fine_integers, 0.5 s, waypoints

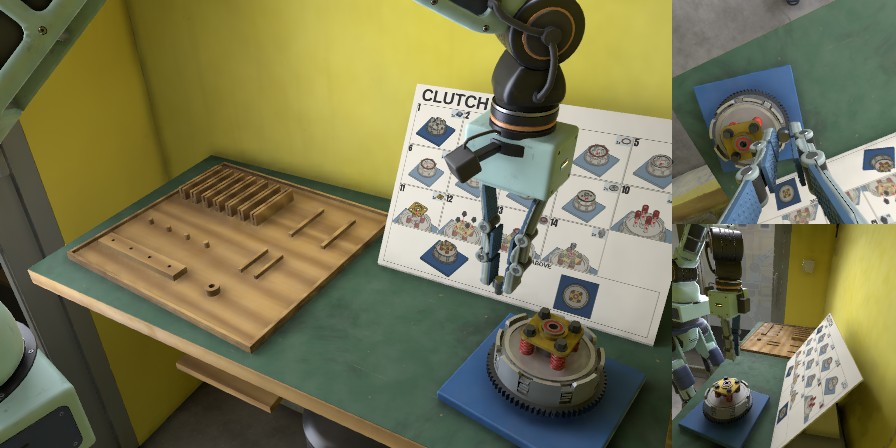R 523 -288 178, 0 2 -100, -7 100 2, 15. Base. Camera 8 -545 610, 59 60 -54, 69 -72 -6
52305,-28782,17766,1098,-31370,-249,1486,0,0,0

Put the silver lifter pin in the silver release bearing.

54386,-34950,15572,501,-31412,-81,980,6,-3,5
